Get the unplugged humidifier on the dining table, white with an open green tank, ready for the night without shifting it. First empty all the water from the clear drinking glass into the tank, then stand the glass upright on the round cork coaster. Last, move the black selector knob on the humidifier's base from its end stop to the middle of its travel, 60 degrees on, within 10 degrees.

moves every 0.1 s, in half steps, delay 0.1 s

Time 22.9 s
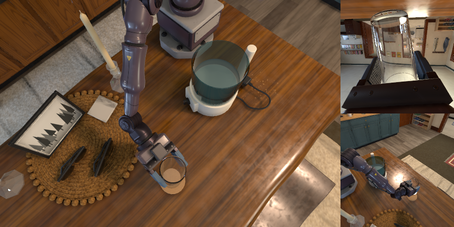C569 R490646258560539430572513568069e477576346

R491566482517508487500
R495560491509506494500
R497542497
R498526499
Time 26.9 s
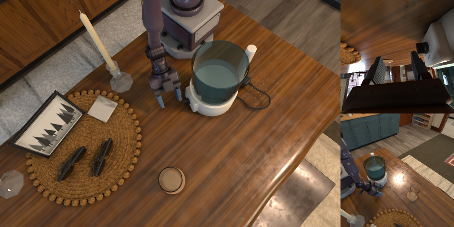C569 R486667326519584448592504539057e485553360

R513532517512504499500
R510532497
R506522492502500499500
R502512493
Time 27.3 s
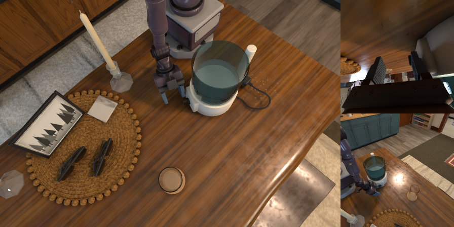C569 R489672330518587455593500537057e486555357

R501506496
R501504498
hold
hold
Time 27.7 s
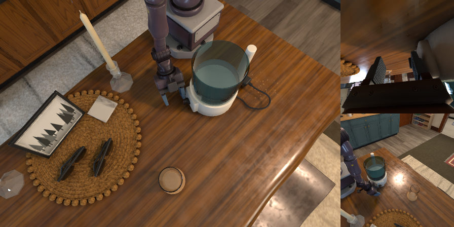C569 R489674329518587455593500537057e486556356

hold
R499500498
hold
R501500498
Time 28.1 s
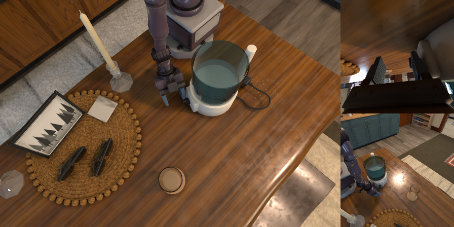C569 R489674329518587455593500537057e486557356

R501500498
R503498495
R503498495
R502498493
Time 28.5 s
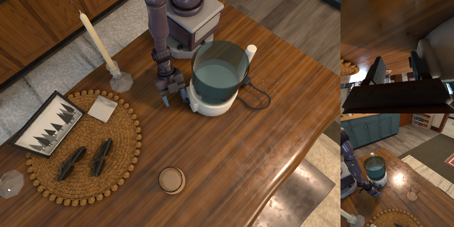C569 R490674328518587455593500537057e486556356

R502500493
R502500491
R504500493
R504502493
